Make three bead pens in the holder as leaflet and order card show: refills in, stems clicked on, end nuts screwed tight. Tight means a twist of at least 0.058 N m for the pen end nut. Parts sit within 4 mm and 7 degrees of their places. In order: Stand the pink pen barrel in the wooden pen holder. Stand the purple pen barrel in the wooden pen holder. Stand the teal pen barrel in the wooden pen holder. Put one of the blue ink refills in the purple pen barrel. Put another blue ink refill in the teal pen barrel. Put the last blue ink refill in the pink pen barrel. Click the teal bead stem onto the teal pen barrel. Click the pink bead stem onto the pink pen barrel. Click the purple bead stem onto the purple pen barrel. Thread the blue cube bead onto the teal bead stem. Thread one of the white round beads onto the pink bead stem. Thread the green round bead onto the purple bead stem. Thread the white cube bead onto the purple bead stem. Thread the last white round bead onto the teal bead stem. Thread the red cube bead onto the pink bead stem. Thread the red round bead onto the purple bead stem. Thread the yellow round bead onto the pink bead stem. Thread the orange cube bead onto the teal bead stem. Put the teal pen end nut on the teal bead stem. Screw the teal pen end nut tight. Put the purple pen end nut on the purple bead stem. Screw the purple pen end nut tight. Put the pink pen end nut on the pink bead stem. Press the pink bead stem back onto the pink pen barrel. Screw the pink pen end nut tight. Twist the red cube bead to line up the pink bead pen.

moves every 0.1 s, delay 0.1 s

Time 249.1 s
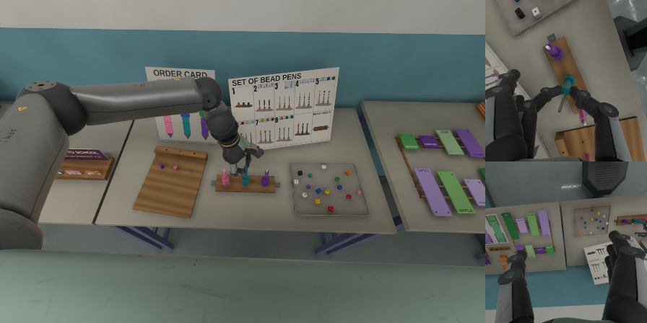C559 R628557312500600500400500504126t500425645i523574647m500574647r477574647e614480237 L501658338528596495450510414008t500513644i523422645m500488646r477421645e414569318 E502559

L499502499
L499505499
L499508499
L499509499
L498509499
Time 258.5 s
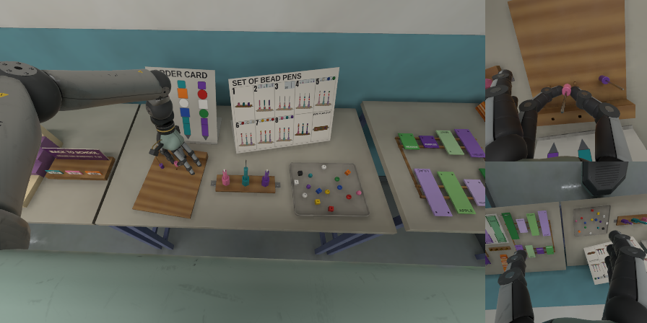C559 R628557312500600500400500504126t500425645i523574647m500574647r477574647e614480237 L438672351500596474407510534008t500514644i523414641m500489646r477414641e407559317 E502559

L537478489500469499500
L537479489500469499500e492499497
L539479489500469499500r500503501
L540480489499470499500
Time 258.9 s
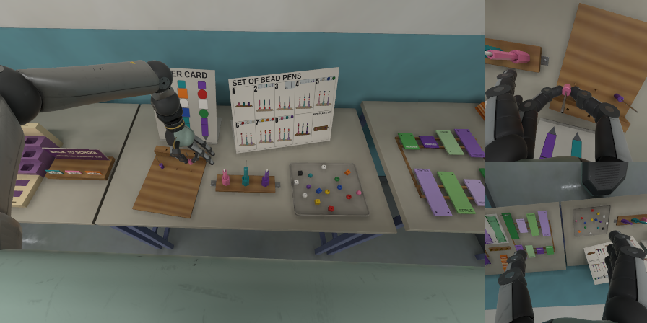C559 R628557312500600500400500504126t500425645i523574647m500574647r477574647e614480237 L452663348511597477401510495008t500514644i523418644m500489646r477419644e401558314 E502559

L541481487499471499500
L540482487499473499500
L535485489499476499500
L528491491499480499500
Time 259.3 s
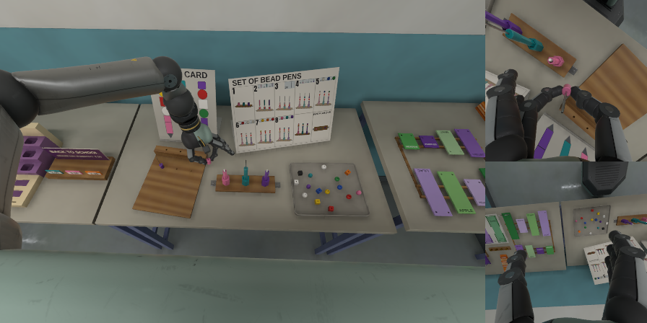C559 R628557312500600500400500504126t500425645i523574647m500574647r477574647e614480237 L472653343521597485415510449008t500514644i523419644m500489646r477422645e400560314 E502559

L516499493499487498500e504503502
L507504496499492498500e501503500
L502503498500496499500
L500501499
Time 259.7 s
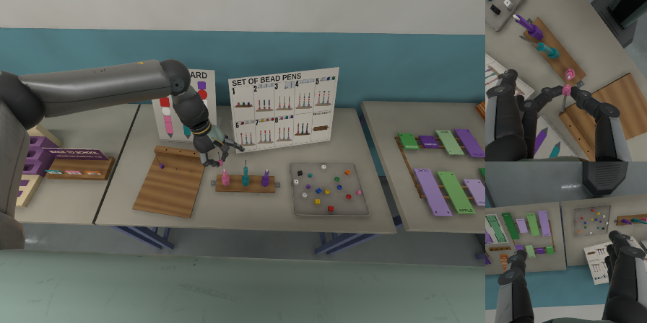C559 R628557312500600500400500504126t500425645i523574647m500574647r477574647e614480237 L480652341524596489428511432008t500514644i523419644m500489646r477422645e401562314 E502559

hold
hold
hold
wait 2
L499500498
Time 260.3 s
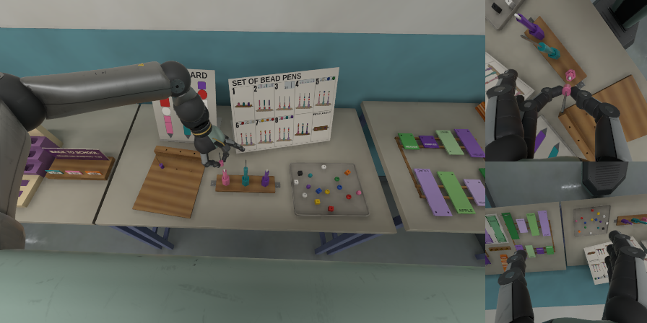C559 R628557312500600500400500504126t500425645i523574647m500574647r477574647e614480237 L481652341525596490429511430008t500514644i523419644m500489646r477422645e401562314 E502559

L501501496
L502503495
L502503495500500501500
L502503495
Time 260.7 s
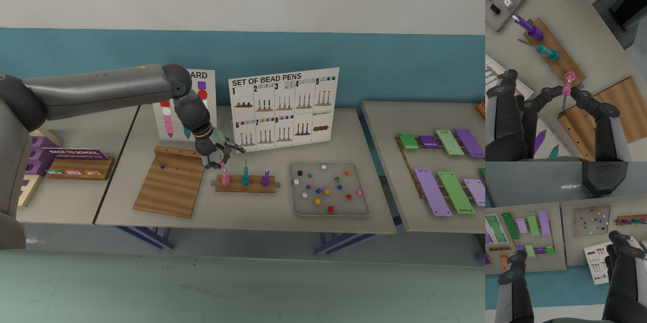C559 R628557312500600500400500504126t500425645i523574647m500574647r477574647e614480237 L481653340525596490429511430008t500514644i523419644m500489646r477422645e402563314 E502559

L502502496
L501502496499500500500
L501502496
L501503497
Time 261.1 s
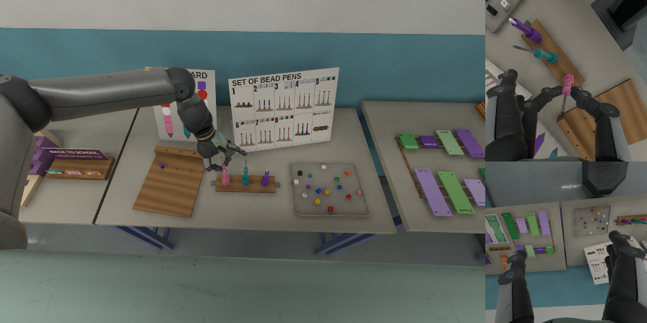C559 R628557312500600500400500504126t500425645i523574647m500574647r477574647e614480237 L482655338524596488429509430008t500514644i523419644m500489646r477422645e403564314 E502559

L500503498
L499504500
L499504500
L500504500
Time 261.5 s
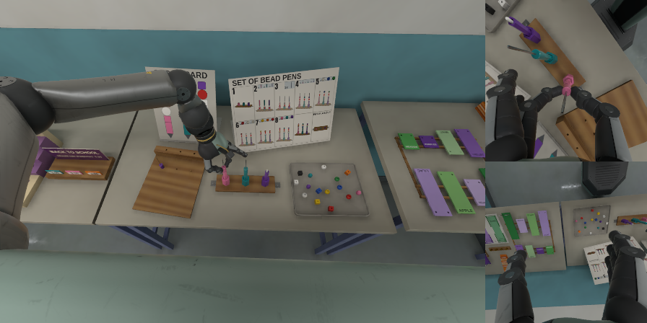C559 R628557312500600500400500504126t500425645i523574647m500574647r477574647e614480237 L483657338524596488429509430008t500514644i523419644m500489646r477422645e403565315 E502559

L499505499
L499505499
L499504499
L499499498
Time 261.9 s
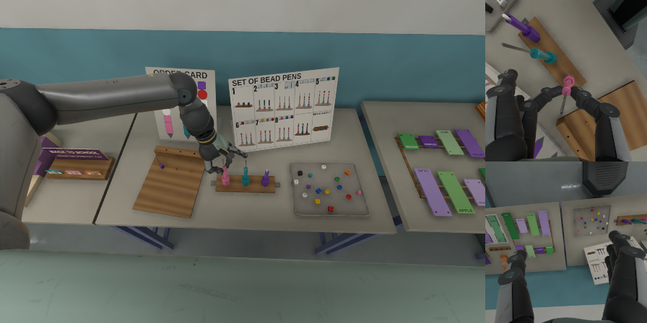C559 R628557312500600500400500504126t500425645i523574647m500574647r477574647e614480237 L483658338524596489429510430008t500514644i523419644m500489646r477422645e404566315 E502559

hold
hold
hold
hold
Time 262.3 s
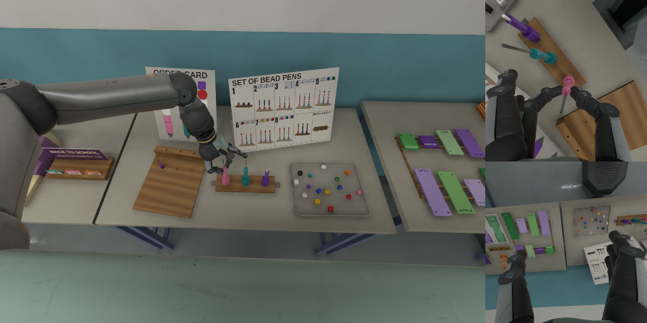C559 R628557312500600500400500504126t500425645i523574647m500574647r477574647e614480237 L483658338524596488429509430008t500514644i523419644m500489646r477422645e404566314 E502559

hold
L499502499
L499505500
L498508499
L498509498
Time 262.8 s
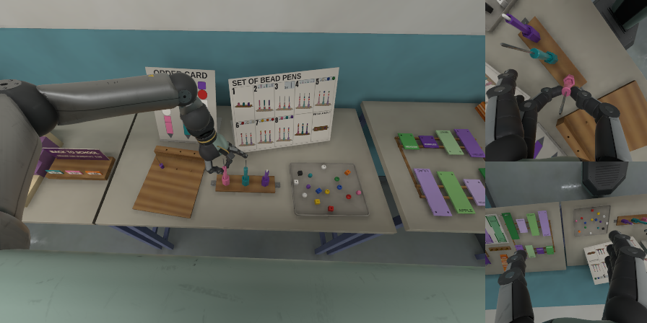C559 R628557312500600500400500504126t500425645i523574647m500574647r477574647e614480237 L483659339524596489429510430007t500514643i523419644m500489646r477422645e404566315 E502559

L498509498500500501500
hold
L498503498
L497499498
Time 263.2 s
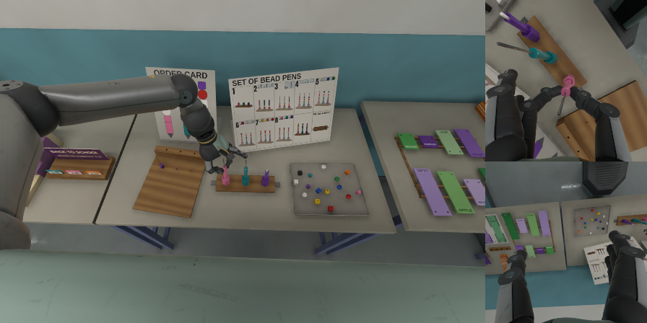C559 R628557313500600500400500504126t500425645i523574647m500574647r477574647e614481238 L483660339524596489429510430007t500513643i523419644m500488646r477422645e404567315 E502559

L497499498
hold
hold
hold
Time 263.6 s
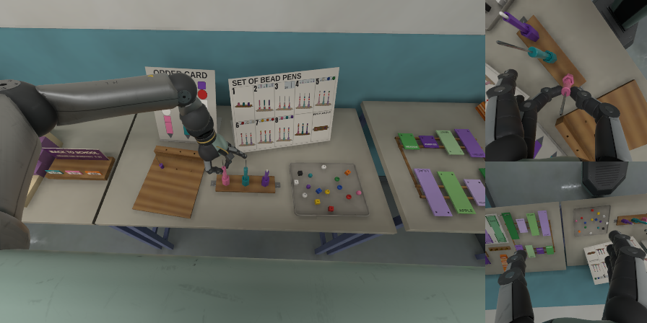C559 R628557312500600500400500504126t500425645i523574647m500574647r477574647e614480237 L482659338524596489429509430008t500514643i523419644m500488646r477422645e404566314 E502559

Lt500484492m500528485r500501500
Lt500494498m500510496r500501500
Lt500501500m500500501r500499500
Lm500499500r500499500
Lt500501500
Lm500500499
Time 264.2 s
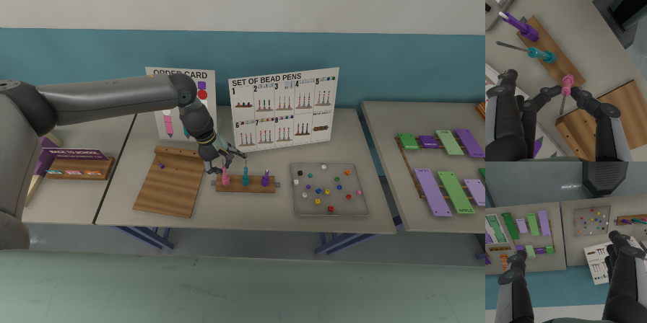C559 R628557312500600500400500504126t500425645i523574647m500574647r477574647e614480237 L482659338524597489429509430011t500515643i523419644m500486647r477422645e404566314 E502559

Lt500503500m500498499
Lt500508500i500493496m500492499r500492496
Lt500509501i500488493m500491500r500486492
L500499499500500499500t500506501i500484489m500494501r500486492
L500498499t500502501i500487490m500498501r500487491
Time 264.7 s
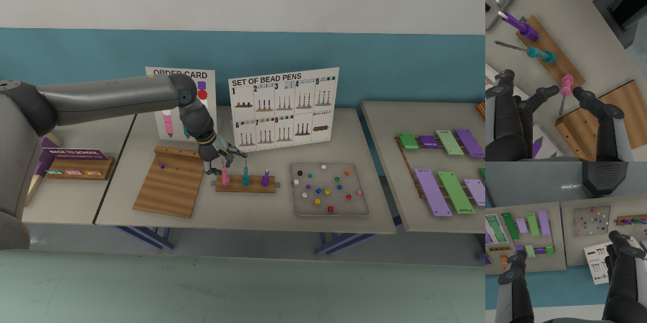C559 R628557312500600500400500504126t500425645i523574647m500574647r477574647e614480237 L482659338524597489429509430021t500520644i523415642m500481646r477417643e404566314 E502559

L499493499i500492494r500489492
L499485499i500494495r500492493
L499475499r500495496
L498467499i500498498e497482502
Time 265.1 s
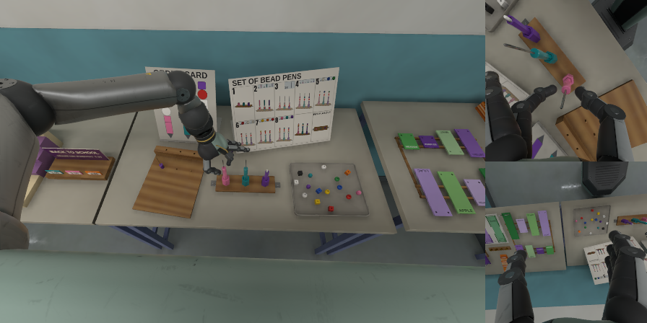C559 R628557312500600500400500504126t500425645i523574647m500574647r477574647e614480237 L483656338524596489429510430028t500523645i523400631m500478647r477400631e403565314 E502559

L492464501499501500500e495471502
L485467504498503499500i500499499e492471500
L469487511496506496500e484487492
L454508518495509493500e480501487
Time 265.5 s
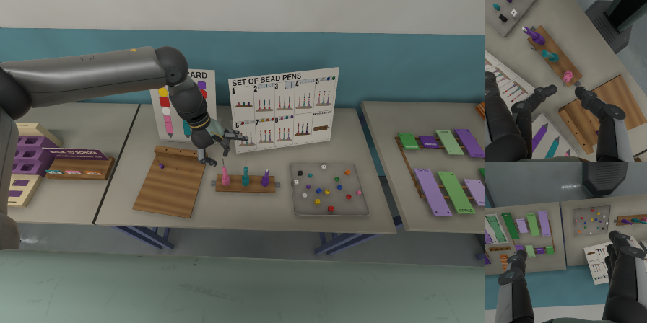C559 R628557312500600500400500504126t500425645i523574647m500574647r477574647e614480237 L480642339525596487428510432028t500523645i523398629m500478647r477397629e399554314 E502559

L448520520495511491500e485506490
L447521519496513491500e493504495
L448519516499515494500e499502498
L447517514502517497500e504498503
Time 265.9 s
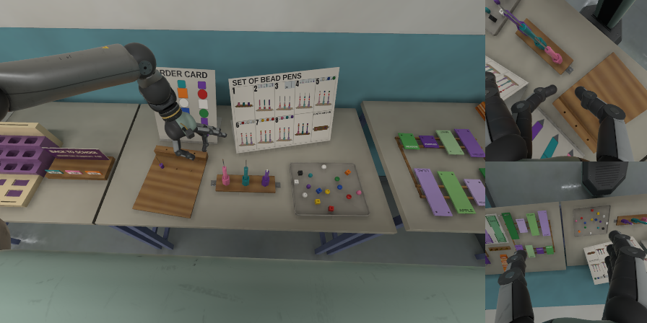C559 R628557312500600500400500504126t500425645i523574647m500574647r477574647e614480237 L459648347533591475419514443028t500523645i523398629m500478647r477398629e393555310 E502559

L449515511505520500500
L449512510507521503500
L452511507507520505500
L458509506507519506500
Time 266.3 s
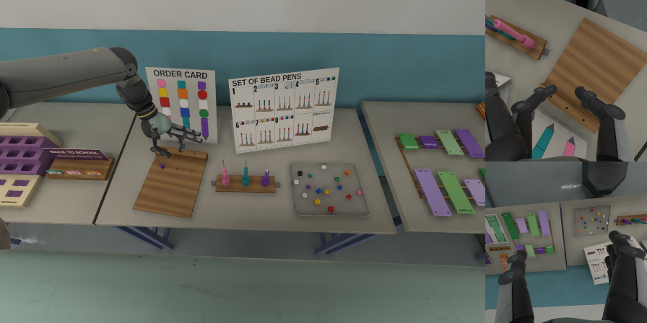C559 R628557312500600500400500504126t500425645i523574647m500574647r477574647e614481237 L439655352528591471408518466028t500523645i523398629m500478647r477398629e394554310 E502559

L464509505506516506500
L472509503504513505500
L482510502503509503500
L491511501502506502500
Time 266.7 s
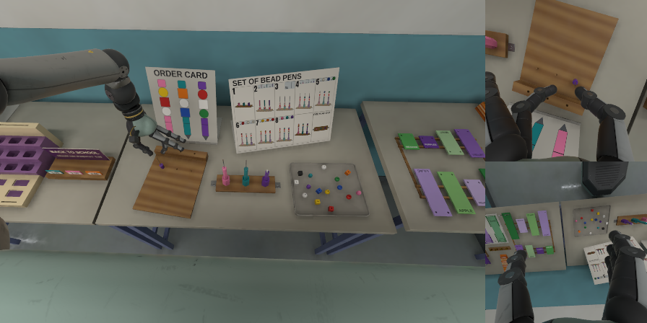C559 R628557312500600500400500504126t500425645i523574647m500574647r477574647e614481237 L420660355513596474401512495028t500523645i523398629m500478647r477398629e395553311 E502559

L496507499500503501500
hold
hold
hold
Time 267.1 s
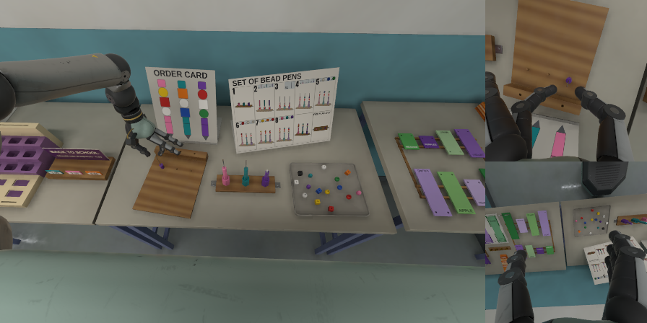C559 R628557312500600500400500504126t500425645i523574647m500574647r477574647e614480237 L417663355510596474401511500028t500523645i523398629m500478647r477398629e396554312 E502559

hold
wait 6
L501506498
L501514498
L500520499
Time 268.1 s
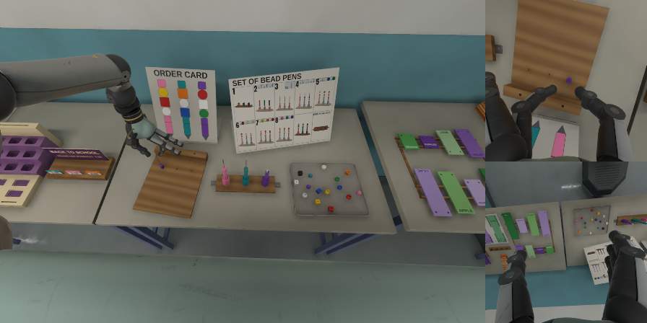C559 R628557312500600500400500504126t500425645i523574647m500574647r477574647e614481237 L418664355510596474401511500028t500523645i523398629m500478647r477398629e396555312 E502559

L499524499
L499525499
L500523499501500500500
L500519499
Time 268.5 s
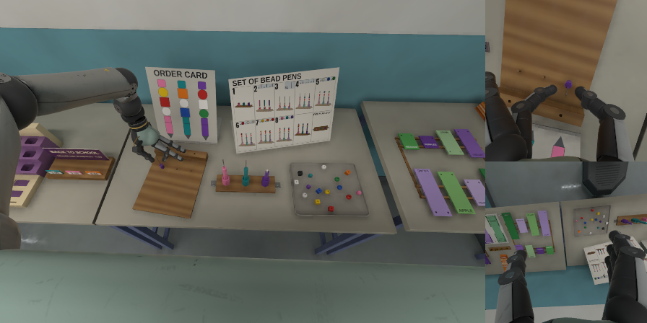C559 R628557312500600500400500504126t500425645i523574647m500574647r477574647e614480237 L418674355510596473401511500028t500523645i523398629m500478647r477398629e400561313 E502559

L500516499
L499512499
L500508499
L500504499
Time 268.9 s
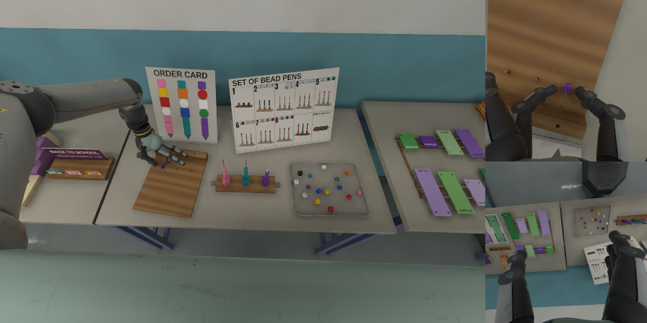C559 R628557312500600500400500504126t500425645i523574647m500574647r477574647e614481237 L417682355510596474401511500028t500523645i523398629m500478647r477398629e403566314 E502559

hold
hold
hold
L500500499
L500503499
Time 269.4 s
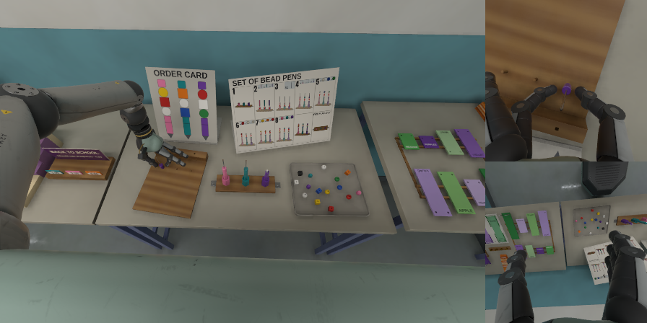C559 R628557312500600500400500504126t500425645i523574647m500574647r477574647e614481237 L418683355510596474401511500028t500523645i523398629m500478647r477398629e404567314 E502559

L500504499
L500503498
L500499499
hold
hold
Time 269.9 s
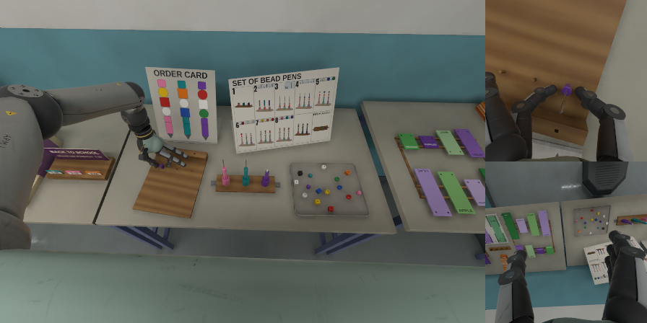C559 R628557312500600500400500504126t500425645i523574647m500574647r477574647e614480237 L418684355510596474401511500028t500523645i523398629m500478647r477398629e404568314 E502559

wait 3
L499499498m500501500
L499498498t500497500m500504500
L500497499t500496500m500505500
Lt500496500m500505500
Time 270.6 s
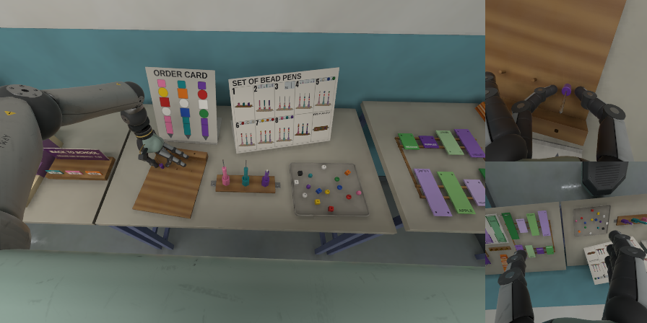C559 R628557312500600500400500504126t500425645i523574647m500574647r477574647e614481237 L418684355510596474401511500026t500523645i523398629m500479647r477398629e404568314 E502559

Lt500496500m500506500
Lt500496500m500506500
L499499498t500496501m500506500
Lt500496501m500506500
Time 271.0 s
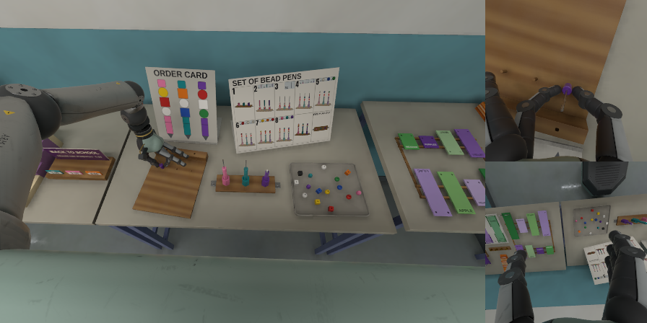C559 R628557312500600500400500504126t500425645i523574647m500574647r477574647e614481237 L418684355510596474401511500015t500518645i523398629m500485647r477398629e404568314 E502559

Lt500499500m500502499
Lt500491496i500503502m500515493r500501501
Lt500482491i500506505m500528484r500504504
Lt500476487i500506505m500535478r500507506
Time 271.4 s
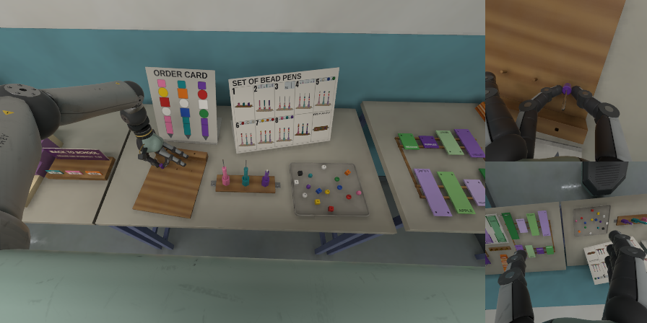C559 R628557312500600500400500504126t500425645i523574647m500574647r477574647e614481237 L417684355510596474401511500010t500516645i523398630m500488647r477398630e404568314 E502559

Li500506505r500507506
L500497498t500477488i500506505r500507505
L501486498500499500500t500483492i500507505m500528485r500507505
L504474497500497500500t500489495i500507504m500520491r500507504
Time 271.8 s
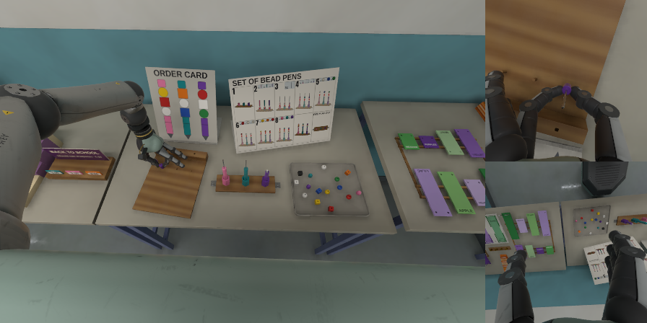C559 R628557312500600500400500504126t500425645i523574647m500574647r477574647e614480237 L418683355510596474401511500007t500514644i523406636m500489646r477406636e404568314 E502559

L521469495500490500500t500491497i500507504m500517493r500507504
L539469492499483500500t500490496i500507504r500506504
L550471494498481500500i500507504r500507504
L555473497498481500500t500487494i500507504m500521490r500505502
